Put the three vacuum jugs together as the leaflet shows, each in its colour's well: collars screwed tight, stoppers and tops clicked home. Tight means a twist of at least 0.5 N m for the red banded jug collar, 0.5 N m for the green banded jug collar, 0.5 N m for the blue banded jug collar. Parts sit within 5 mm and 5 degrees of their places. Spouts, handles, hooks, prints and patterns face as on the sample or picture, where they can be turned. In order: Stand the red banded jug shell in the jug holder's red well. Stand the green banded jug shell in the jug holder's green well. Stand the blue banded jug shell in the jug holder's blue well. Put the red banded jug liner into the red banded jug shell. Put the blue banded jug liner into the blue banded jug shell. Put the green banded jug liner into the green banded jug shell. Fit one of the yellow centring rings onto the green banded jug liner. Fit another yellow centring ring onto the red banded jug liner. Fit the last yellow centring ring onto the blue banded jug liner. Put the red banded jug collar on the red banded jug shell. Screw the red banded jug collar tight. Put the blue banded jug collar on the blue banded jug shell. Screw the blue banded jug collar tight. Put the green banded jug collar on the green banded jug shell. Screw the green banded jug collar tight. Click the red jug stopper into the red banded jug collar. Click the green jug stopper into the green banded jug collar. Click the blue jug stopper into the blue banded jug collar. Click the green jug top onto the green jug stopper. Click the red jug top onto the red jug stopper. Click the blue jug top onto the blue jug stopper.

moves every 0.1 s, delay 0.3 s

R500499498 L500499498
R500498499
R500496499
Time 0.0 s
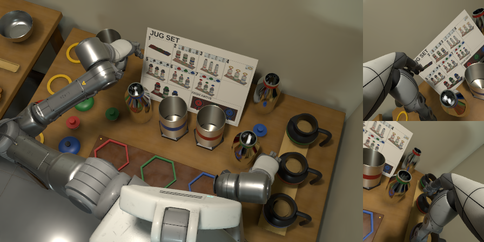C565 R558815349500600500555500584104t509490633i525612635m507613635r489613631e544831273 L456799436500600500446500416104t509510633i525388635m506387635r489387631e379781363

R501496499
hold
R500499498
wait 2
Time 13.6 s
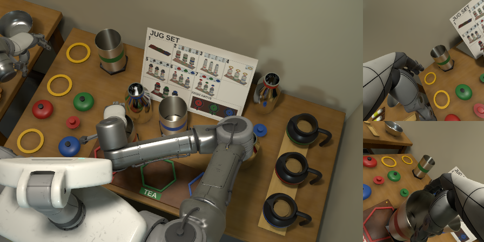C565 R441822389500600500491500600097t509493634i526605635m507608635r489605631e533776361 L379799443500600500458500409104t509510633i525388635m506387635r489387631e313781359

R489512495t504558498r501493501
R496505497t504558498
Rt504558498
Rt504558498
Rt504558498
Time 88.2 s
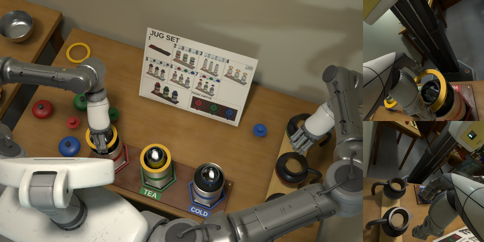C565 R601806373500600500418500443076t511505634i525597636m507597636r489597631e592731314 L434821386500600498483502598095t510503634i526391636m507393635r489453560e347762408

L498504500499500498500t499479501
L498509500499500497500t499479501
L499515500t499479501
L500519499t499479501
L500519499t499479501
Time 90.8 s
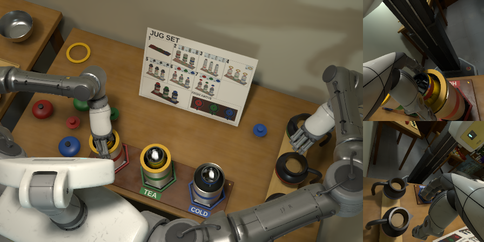C565 R601806373500600500418500443076t511505634i525597636m507597636r489597631e592731314 L434834386503600497483503598103t509508633i526391635m507388635r489453560e346770405

hold
Lt500498501i499503501
Li499504501
hold
Lt500497501i499505501
hold
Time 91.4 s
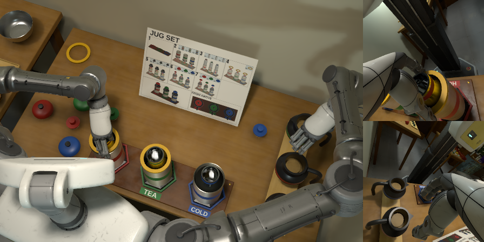C565 R601806373500600500418500443076t511505634i525597636m507597636r489597631e592731314 L434834386503600497483503598102t509510633i526395637m507388635r489453560e346770405

Lt501496501
Li500505501
hold
Lt501496501
Li500506501
Lt501495501
hold
L498500500t501494502
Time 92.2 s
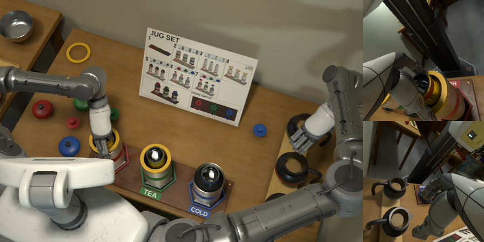C565 R601806373500600500418500443076t511505634i525597636m507597636r489597631e592731314 L434834386503600497483503598101t509509633i526396637m507388635r489453560e346770405

Lt501493502i499506501
Li499507501
Lt501492502
hold
R499498499t500498500i500502500m500502500r500502500 Lt501492502i499508501
R498495498501499500500t499495500i500506500m500506500r500506500 L498495500500499500500t501491502i499509502
R498493497501498500500t499492500i500509500m500509500r500509500 L498488502500497500500
R497498496500497499500t499492500i500509500m500509500r500509500 L496479507500494500500t501491502i499510502
R497507495500497499500i500505500 L494473514501489500500t501491502
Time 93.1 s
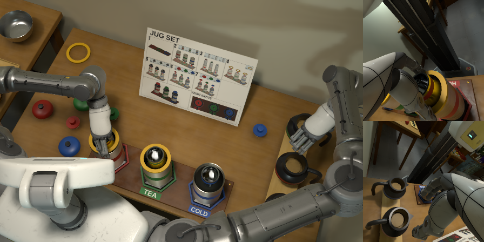C565 R601806373500600500418500443080t511503634i525599636m507599636r489600631e592730314 L433833387503600497482503598100t509508634i525396637m507388635r489453560e346769405

R496520495500496500500 L490472524500482500500i499509501
R496533495500496500500t500499500 L486476533500475500500t501490502
R497546495500496500500e496524511 L483488540500470500500e472474486
R497554495500496500500e493527513 L482500544500467500500
R497551496501497500500 L481512549500463500500
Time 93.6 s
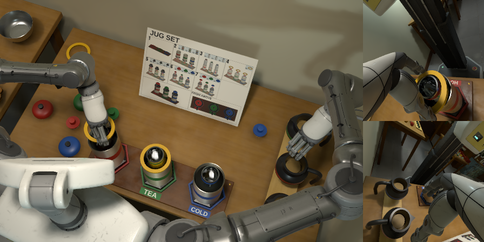C565 R599813371500600500422500437097t509495634i525608636m507608636r489608632e592734313 L430821397503600499457503590100t509508634i525396637m507388635r489453560e337758403

R497542497501498499500 L480520552500461500500t502489502i500510502
R498528497501498499500 L479525553500461500500
R499516498 L478528552501461500500
R499507498 L479529552501461501500
R499501499500500500500 L480529551501461501500
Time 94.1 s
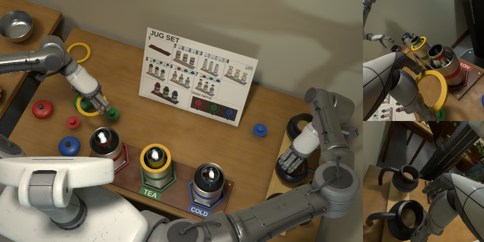C565 R598837370500600500425500434097t509494634i525608636m507608636r489608632e589747317 L420827423503600499411503545099t509506634i526395637m507388635r489453560e325752394

R500499499 L480529551501461500500t502489502i498511501
L480530552502460500500
L480529552502460500500t502488503
L481529551501461500500
L481529551501461500500
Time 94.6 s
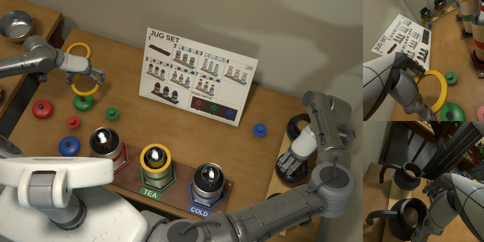C565 R599839370500600500426500433097t509494634i525608636m507608636r489608632e589748318 L409842451502600501403502475099t509507634i526395637m507388635r489453560e324759391

L481530551501461501500i499511502
L482528549501462501500
L483527548501463501500
L483527548502463501500
L483527548502463501500
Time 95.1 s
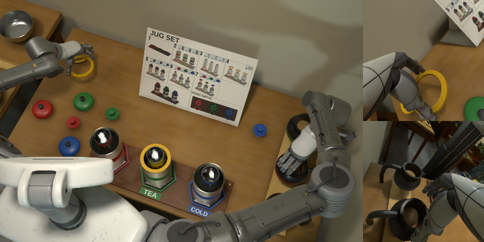C565 R598839370500600500426501433097t509494634i525608636m507608636r489608632e589748318 L399857479502600500442501418099t509506634i526394636m507388635r489453560e334780389

L485525541501467501500t502489502
L488520533501474501500
L492514522501481502500t502490502
L496508513501488502500
L499503505i498511502
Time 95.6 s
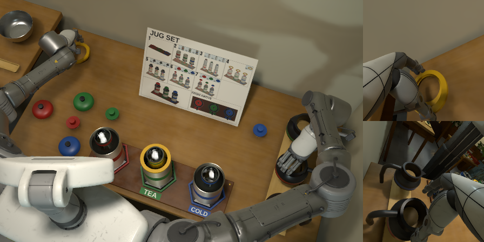C565 R599839370500600500426501433097t509494634i525608636m507608636r489608632e589748318 L390870502502600500498501400099t509506634i526394636m507388635r489453560e360796395

L501500500501498501500
Lt501490502
Li499511502
Lt501491502
L500499499
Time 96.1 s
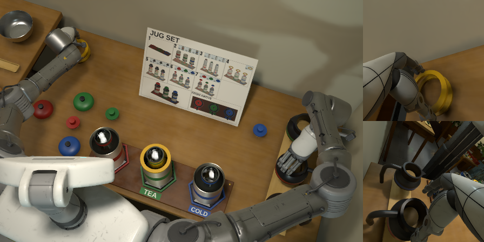C565 R599839370500600500426500433097t509494634i525608636m507608636r489608632e589748318 L388872506500600501510501400099t509506634i525394637m507388635r489453560e368797398

Li500511502
Lt501493502i500506502m500501500r500502505
Lt500499500i500498499m500504500r500504511
L500497499t500501500i500496499m500507500r500503510
Li500496499m500510500
Lt500501500m500511500
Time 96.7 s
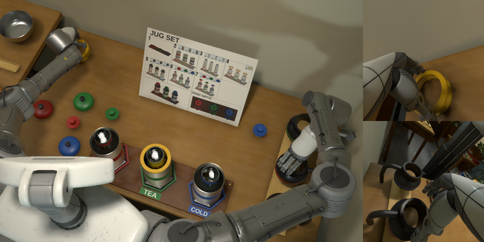C565 R599839370500600500426500433097t509494634i525608636m507608636r489608632e589748318 L389873506500600501509501400099t509507634i525394637m507389635r489456566e368797398

Lt500501500i500498500m500511500
Li500498499m500510500
Lt500498501i500499500m500499500
Lt500489503i500503501m500501500r500500498
L500498498t500499500i500499499m500503500r501500500
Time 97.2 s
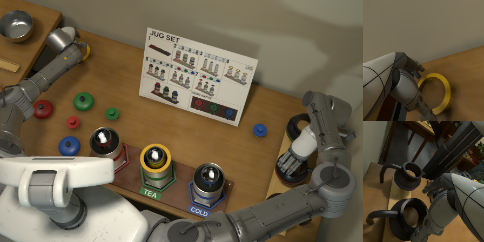C565 R599839370500600500426500433097t509494634i525608636m507608636r489608632e589748318 L389872506500600501509501400094t509509634i525390636m507406635r489457571e368797398

Lt500499499i500503500r500500501
L500498498t500499498i500505499m500504500r500500501
Lt501494499i500505498
Lt501491500
Lt502490500i501505499m500501500
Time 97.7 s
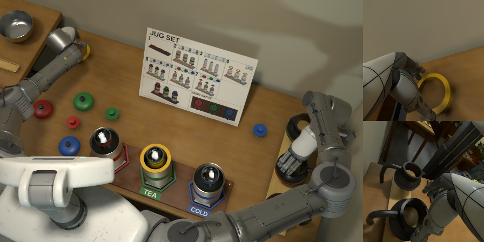C565 R599839370500600500426500433097t509494634i525608636m507608636r489608632e589748318 L389872506500600501509501400084t510503634i525396637m507410635r489457572e367797398

Lt502489500i501507500
Lt501495500
Lt501496500i500506500
Lt500499500i500502500m500501500
Li500499501m500499500
